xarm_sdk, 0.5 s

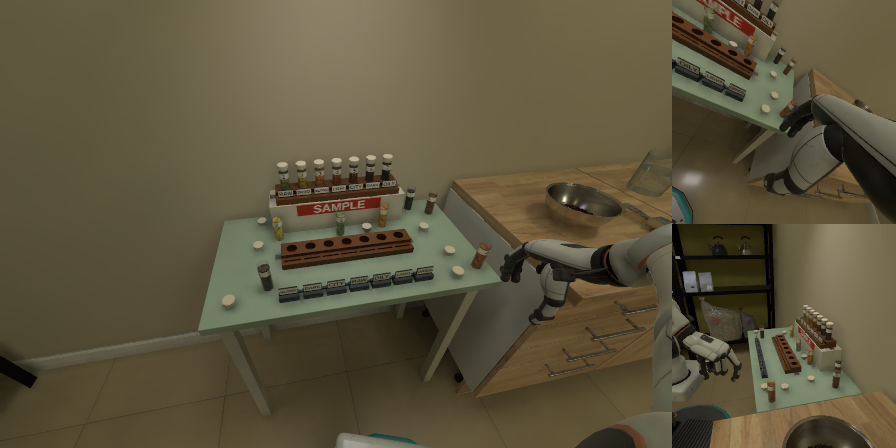R 441 -205 123, 1 0 -100, 100 8 1, 89, tips 22 11 177, 33 122 178, 9 120 178, -14 57 93, -31 55 85. Base. Head 7 38. Camera 26 167 614, 78 10 -62, 13 -99 0
arm.set_servo_cartesian([440.9, -205.3, 123.1, 179.6, 0.1, 94.7])
arm.set_gripper_position(552)
arm.move_thumb(21.6, 11.1, 176.7)
arm.move_index(33.5, 121.8, 178.0)
arm.move_middle(8.6, 120.1, 178.0)
arm.move_ring(-13.7, 57.2, 93.5)
arm.move_little(-30.5, 55.2, 84.7)
base.move(0.0, 0.0, 0.0)
head.move(7.5, 38.3)

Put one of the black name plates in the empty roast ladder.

arm.set_servo_cartesian([483.7, -146.7, 106.8, 178.1, -0.5, 100.0])
arm.set_gripper_position(312)
arm.move_thumb(21.6, 29.3, 176.7)
arm.move_index(33.5, 98.2, 178.1)
arm.move_middle(8.6, 96.6, 178.0)
arm.move_ring(-13.8, 57.4, 93.5)
arm.move_little(-30.1, 54.9, 84.6)
base.move(0.0, -0.1, 0.0)
